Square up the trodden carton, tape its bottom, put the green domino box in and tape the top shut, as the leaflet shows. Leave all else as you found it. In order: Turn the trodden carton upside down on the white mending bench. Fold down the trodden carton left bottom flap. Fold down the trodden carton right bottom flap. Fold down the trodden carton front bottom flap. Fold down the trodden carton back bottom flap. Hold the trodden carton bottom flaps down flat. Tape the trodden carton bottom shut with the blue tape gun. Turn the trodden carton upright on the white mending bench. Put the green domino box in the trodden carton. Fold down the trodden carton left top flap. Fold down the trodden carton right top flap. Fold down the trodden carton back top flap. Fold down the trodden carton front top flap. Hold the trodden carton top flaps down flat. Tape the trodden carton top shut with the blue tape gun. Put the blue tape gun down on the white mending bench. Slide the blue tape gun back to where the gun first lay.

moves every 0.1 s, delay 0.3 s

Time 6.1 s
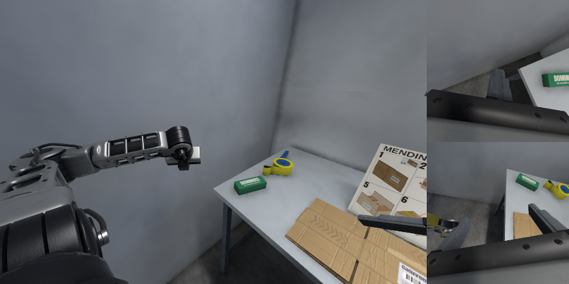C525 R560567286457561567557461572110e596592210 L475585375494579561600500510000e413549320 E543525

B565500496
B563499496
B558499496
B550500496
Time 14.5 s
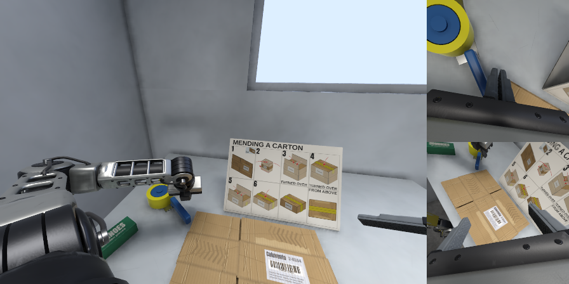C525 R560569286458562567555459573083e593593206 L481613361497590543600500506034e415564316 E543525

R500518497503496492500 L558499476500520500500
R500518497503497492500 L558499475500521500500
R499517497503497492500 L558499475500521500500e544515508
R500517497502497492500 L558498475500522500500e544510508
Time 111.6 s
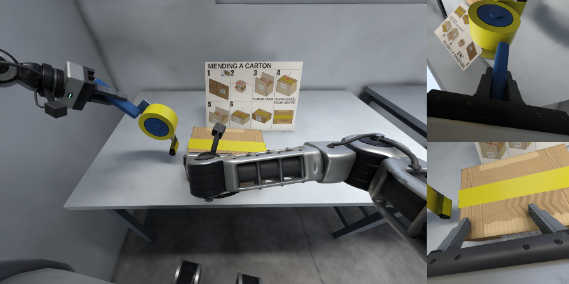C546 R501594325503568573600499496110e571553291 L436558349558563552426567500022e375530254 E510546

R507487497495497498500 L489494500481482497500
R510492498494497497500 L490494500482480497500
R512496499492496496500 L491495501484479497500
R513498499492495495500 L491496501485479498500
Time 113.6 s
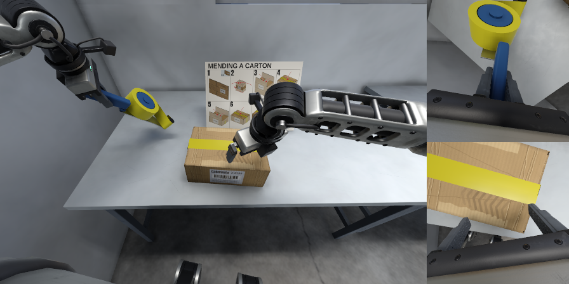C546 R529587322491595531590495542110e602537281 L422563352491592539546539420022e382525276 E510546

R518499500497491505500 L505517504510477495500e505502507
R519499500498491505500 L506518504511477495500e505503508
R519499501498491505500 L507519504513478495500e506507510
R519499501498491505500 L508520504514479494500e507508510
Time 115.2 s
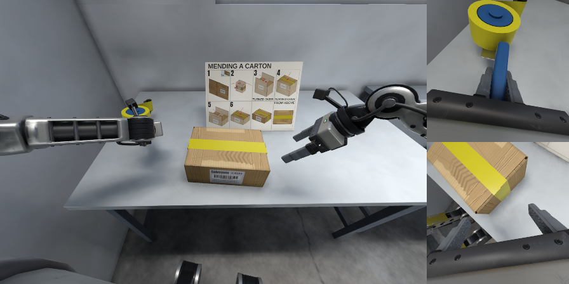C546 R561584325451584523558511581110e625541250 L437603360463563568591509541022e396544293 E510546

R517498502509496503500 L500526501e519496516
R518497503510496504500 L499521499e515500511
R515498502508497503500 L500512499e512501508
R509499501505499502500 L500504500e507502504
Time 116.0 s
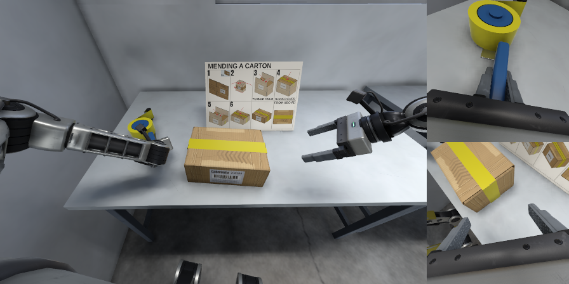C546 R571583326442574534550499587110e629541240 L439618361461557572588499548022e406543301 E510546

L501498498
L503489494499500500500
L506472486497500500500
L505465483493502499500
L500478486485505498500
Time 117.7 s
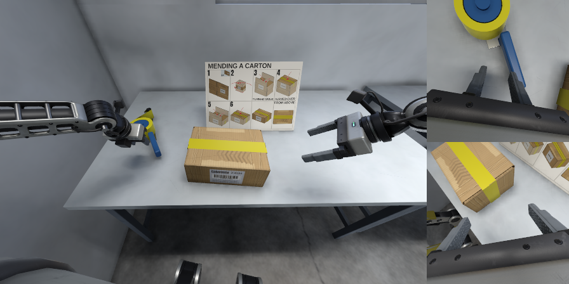C546 R571583326442574534550500587110e629541240 L431604350505589546599500489042e382530275 E510546

L500500500
L499500499
L499500498 B501500498
R502500499 L498500497 B502500496
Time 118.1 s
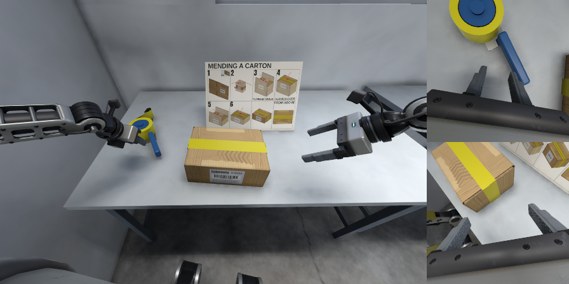C546 R571583326442574534550500587110e628541240 L430604350508588547598500483042e381530274 E510546

R503500498 L497500496499499500500 B503500494
R504500498500501500500 L495500494 B504500492
R504500498 L493500493500499500500 B505500489
R504500497500501500500 L492501491500498500500 B506500487
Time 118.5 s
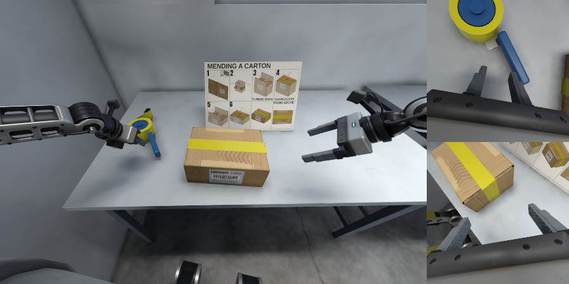C546 R572583326442574534550500587110e629541240 L430604349508588547599500483042e381530273 E510546

R503500497500501500500 L490501488500498500500 B506500485
R503500498500501500500 L488500486500498500500 B507500484
R503500498500501500500 L486500485500497500500 B508500482
R503500498500501500500 L485500484500497500500 B509500480
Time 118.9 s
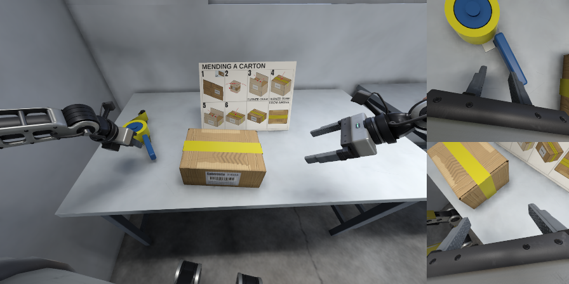C546 R573583325443574535551500586110e629541237 L427604345507588546599500485042e379531269 E510546

R503500498 L484500482500497500500 B509500479
R502500498500501500500 L482500479500496500500 B509499478
R502500499 L481500478500495500500 B510499477
R502500499 L481500477500496500500 B511500477
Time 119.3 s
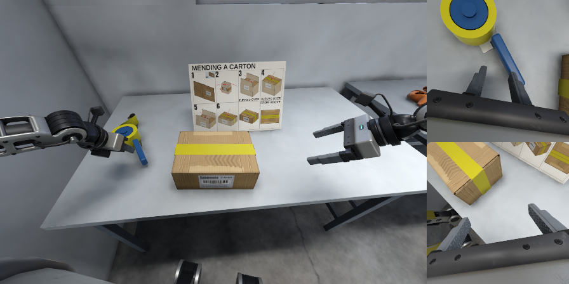C546 R575583324443574535553500585110e630540236 L420604339505588547599500489042e376532259 E510546

L480500477500496500500e498505466 B511500476
R500500499 L480501475500495500500e499507463 B511500476
R501500499 L481500474500495500500 B510500476
L481500474499495500500 B510500476
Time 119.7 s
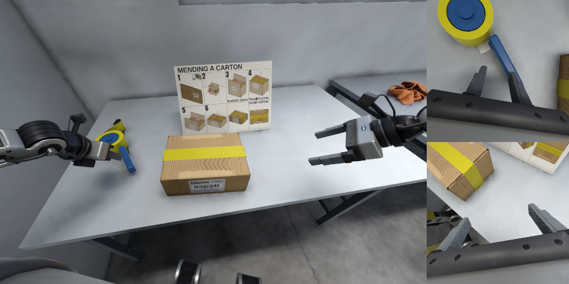C546 R575583324444574536553500585110e630540235 L412604329502588547600500495042e374534246 E510546

L481500475499495500500 B510500476
L483500475500496500500 B510500477
R500500501 L483500474500496500500e508500464 B510500478
R499500501 L483500474500495500500e510502466 B510499479
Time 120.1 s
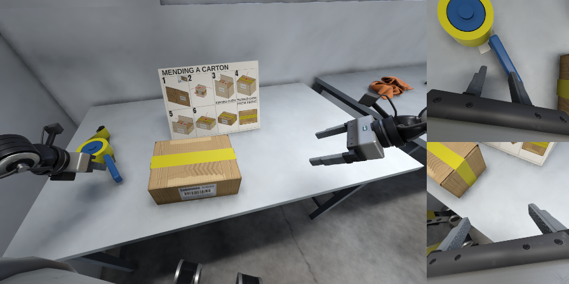C546 R576582323444574536553500585110e630540235 L404604318499588547600500503042e375535230 E510546

R498500501 L484501476500495500500 B509499480
R498500502 L486501478500496500500 B508500482
R497500502500499500500 L487500478500496500500 B507500484
R496500502 L487500480500496500500 B506500486
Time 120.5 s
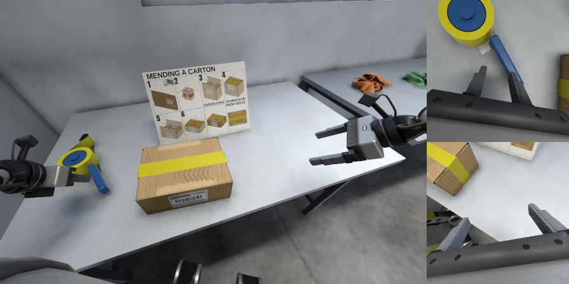C546 R575583324444574536553500585110e630540235 L397604307496588547600500510042e379535216 E510546

R497500502500499500500 L490500482500497500500 B506500487
R497500502 L491500485500497500500 B505500489
R497500502500499500500 L492500487e508498487 B504500491
R497500502500499500500e499499504 L494500489500498500500e507500488 B502500494
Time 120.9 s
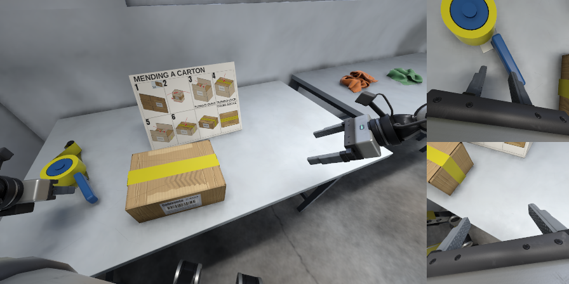C546 R574582324443574535553500585110e629541237 L391604298493588547599500515042e383532205 E510546

R496500502500499500500 L495500491500498500500 B502500496
R496500503500499500500 L496500493
R496501503500499500500 L497501496500499500500
R497499502 L498500497500499500500
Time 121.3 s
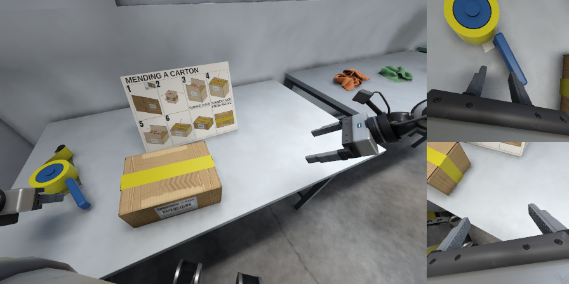C546 R573582325443574534551500586110e629540239 L388604293492588546598500518042e386532200 E510546

R498499501 L498500497
hold
L500500500
hold
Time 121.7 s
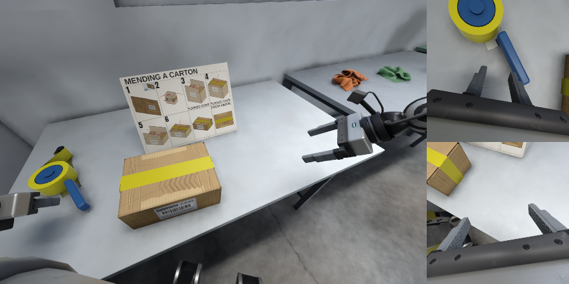C546 R571583326442574534550500586110e629541240 L387604291491588546598500520042e387531198 E510546

hold
L502505502500500500460
L503510505500500500460e493499511
Re500500500 L504518505500500500460e490499515
L505523505500500500489
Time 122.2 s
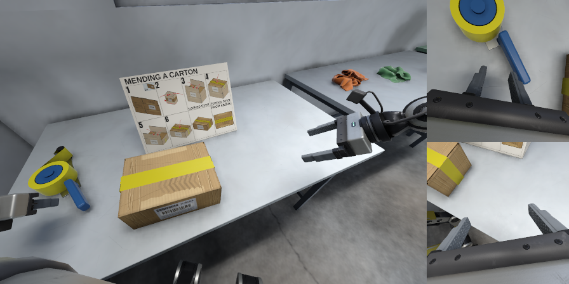C546 R571583326442574534550500586110e629541240 L387605291491588546598500520042e387531199 E510546

L507520509
L511513515
L519506524
L523501532
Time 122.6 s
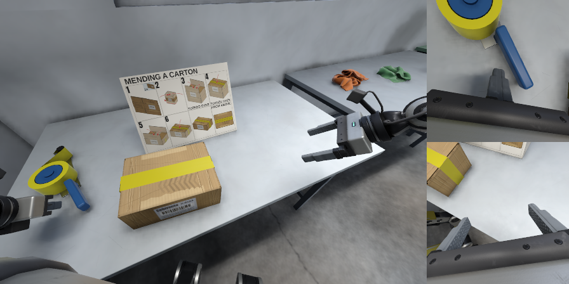C546 R571582326442574534550500586110e629541240 L390613294491588546598500520000e383534205 E510546

L522499538
L518499540501500501500e485498555
L514500542e487486562
L510500544e492481564
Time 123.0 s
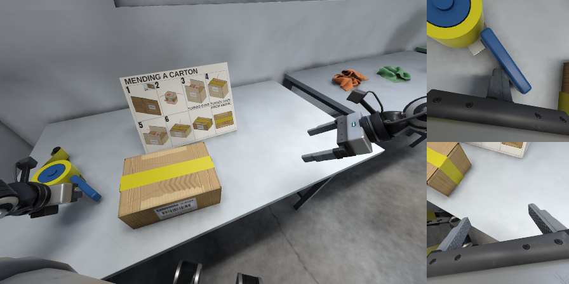C546 R571582326442574534550500586110e629541240 L398615307491588546598500520000e377540220 E510546

L506500546501499500500e498486558
L501500546501498500500
L495500545501497500500
L490499544501496500500
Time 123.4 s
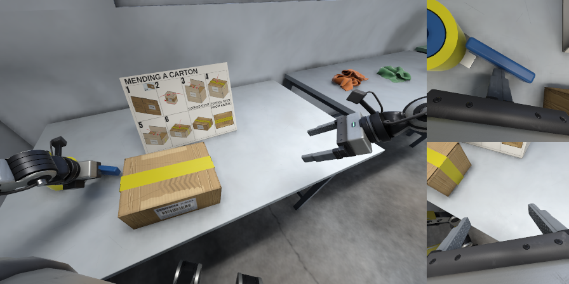C546 R571583326442574534550500586110e629541240 L402615323490588547598500520000e373535240 E510546

L486499542501495500500
L482499540501495500500
L477499537501494500500
L472499535502493501500
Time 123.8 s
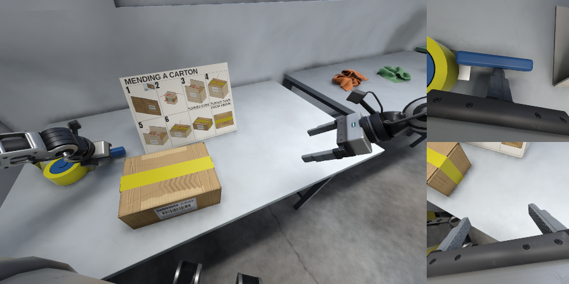C546 R571583326442574534550500586110e629541240 L399615344487587547596500526000e376532262 E510546

L468499532502491501500
L466500529502489501500
L462500525501489501500
L459500521501489501500
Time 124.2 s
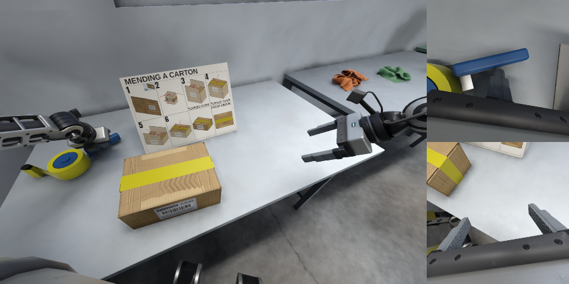C546 R571583326442574534550500586110e629541240 L387615360482586547593500536000e380532273 E510546

L456499516502489501500
L455499511503491501500
L453499506503494502500e505504509
L452500502503497503500
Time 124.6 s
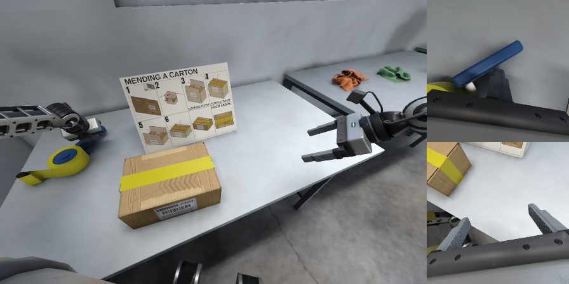C546 R571583326442574534550500586110e629541240 L370615369473585545586500551000e385534280 E510546

L452499497504498503500
L452500492504498503500
L453499486504498503500
L459496483504499503500
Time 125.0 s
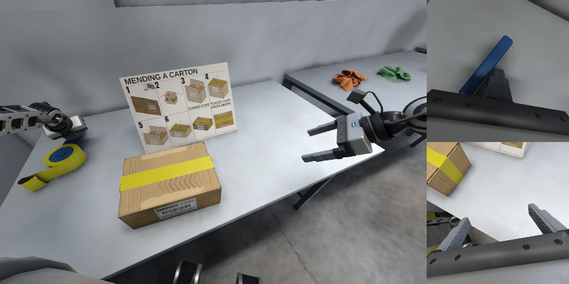C546 R571583326442574534550500586110e629541240 L350615370468582547583500556000e386536282 E510546

L479479491
L501464502
L508471505
hold
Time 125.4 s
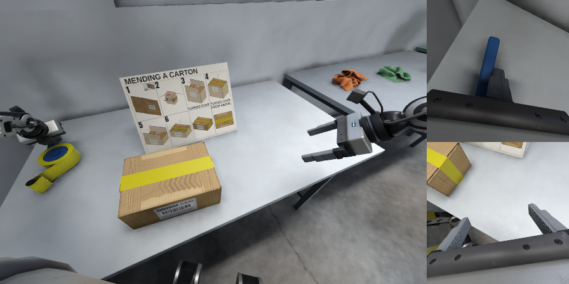C546 R571582326442574534550500586110e629541240 L335611364465579550582500558000e384537278 E510546

hold
hold
L508500498498506499540
L514500496495513499540
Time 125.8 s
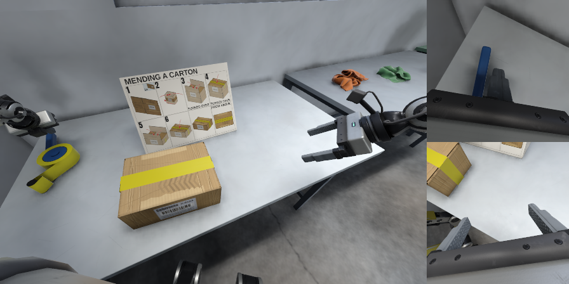C546 R571583326442574534550500586110e629541240 L337604366464579550582500558000e382534276 E510546

L515500495494516499540
L515500495494516498529
L516501494494516498500
L516501494494516498500
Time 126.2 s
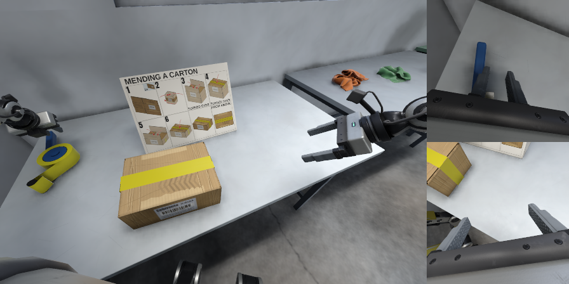C546 R571583326442574534550500586110e629541240 L341604364473582551589502545040e381534274 E510546

L515501494494516498500
L515500495494516498500
L515500494494516499500
L515500494495516499500
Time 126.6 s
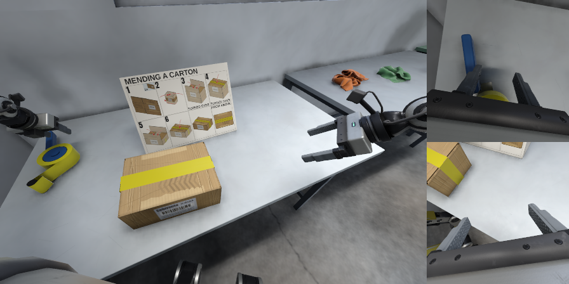C546 R571583326442574534550500586110e629541240 L347604362485586548597502526060e380534272 E510546

L515500493494516498500
L514502494494514498500
L510513497496509499500
L503524498
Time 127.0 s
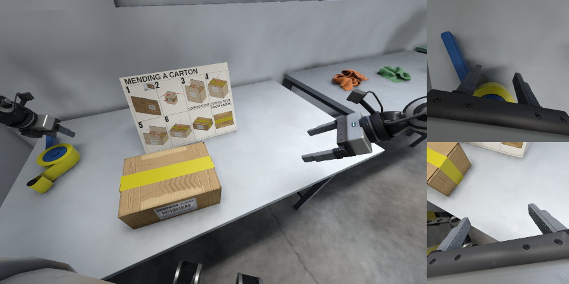C546 R571583326442574534550500586110e629541240 L354604359499591542600501499060e380534272 E510546

L500526500
L499520499
L499511492
L498503484
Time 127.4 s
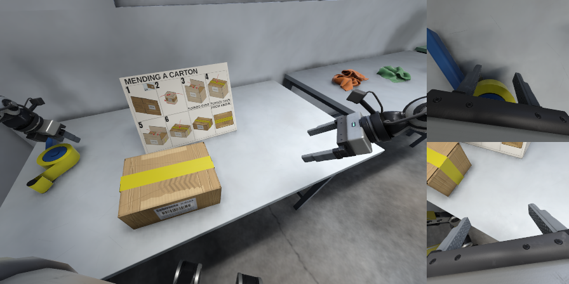C546 R571583326442574534550500586110e629541240 L356612358503592539600500491060e382536275 E510546

L498500479
L498500479
L498500481
L498498483
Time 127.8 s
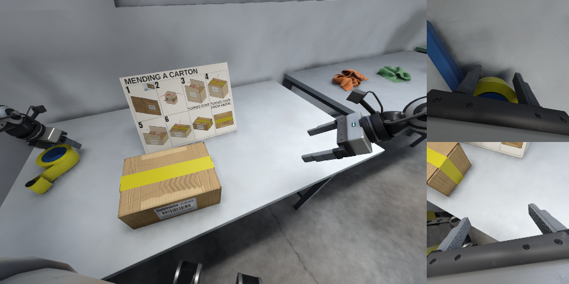C546 R571583326442574534550500586110e629541240 L356615353503592539600500491060e380536270 E510546

L499488490
L500475497
L503461496501498500500
L507455489503495500500
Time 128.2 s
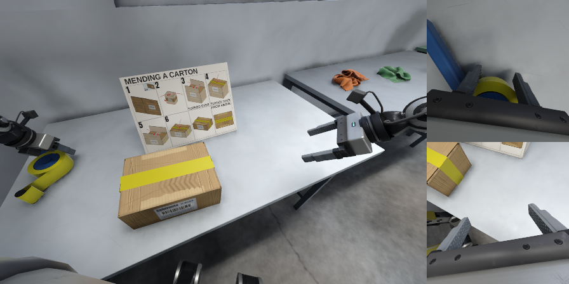C546 R571583326442574534550500586110e629541240 L355614346503592539600500491060e377534264 E510546

Re500500499 L512461477505490500500e492496452
L517471467507486501500
L521477462508484501500
L521478461508484501500
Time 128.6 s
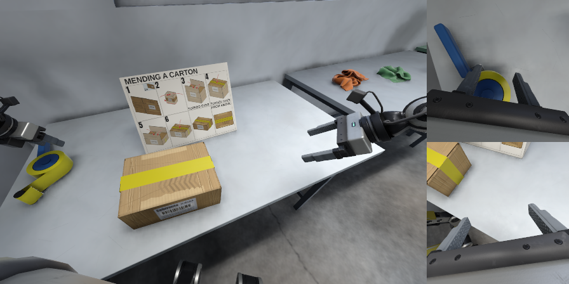C546 R571583326442574534550500586110e629541240 L358596341499590543600501499060e374531249 E510546

L521478461508484501500e507499449
L521479461508483501500
L521479461508483501500
L520480464507485500500
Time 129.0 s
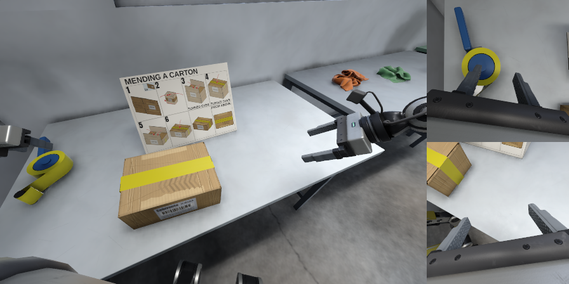C546 R571583326442574534550500586110e629541240 L366586325486584552597502523060e375530225 E510546

L512488477504491500500
L504497492
hold
hold
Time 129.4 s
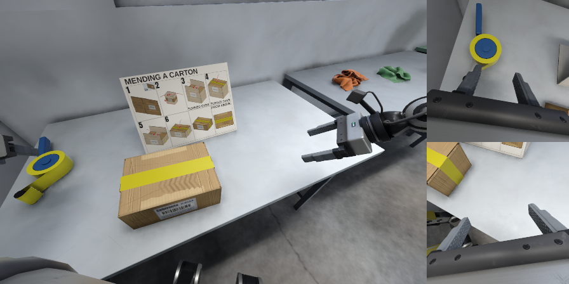C546 R571583326442574534550500586110e628541241 L374578311474578556591500542060e381529209 E510546

hold
hold
hold
L499500499
hold
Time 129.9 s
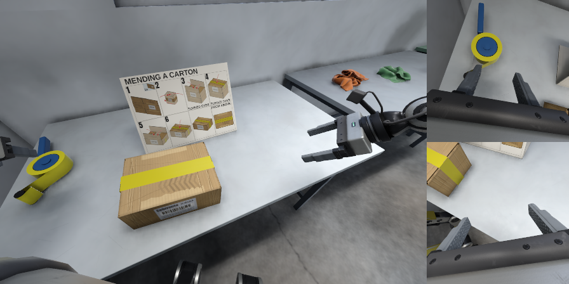C546 R571583326442574534550500586110e629541240 L374578311474579556591500543060e381529208 E510546

hold
hold
hold
hold
hold
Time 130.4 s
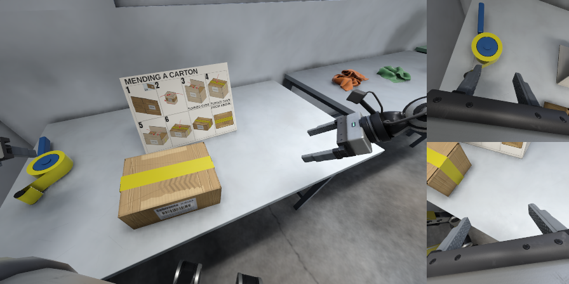C546 R571583326442574534550500586110e629541240 L374578310474579556591500542060e381529208 E510546

hold
hold
hold
hold
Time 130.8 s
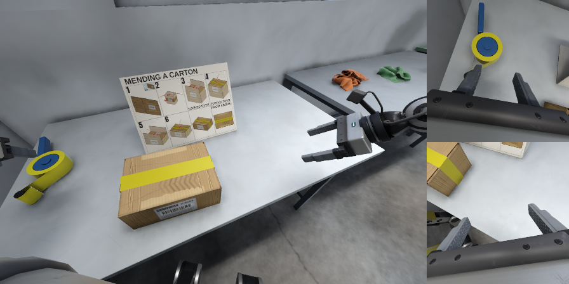C546 R571583326442574534550500586110e629541240 L374578310474579556591500542060e381529208 E510546

hold
hold
hold
hold
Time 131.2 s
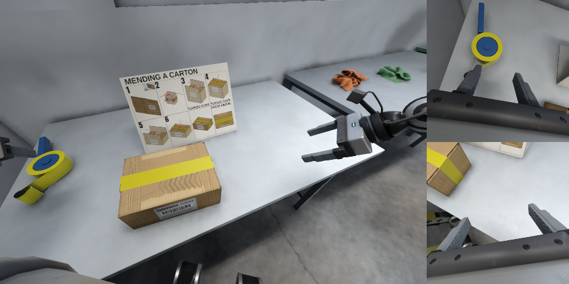C546 R571583326442574534550500586110e629541240 L374578310474579556591500542060e381529208 E510546

done
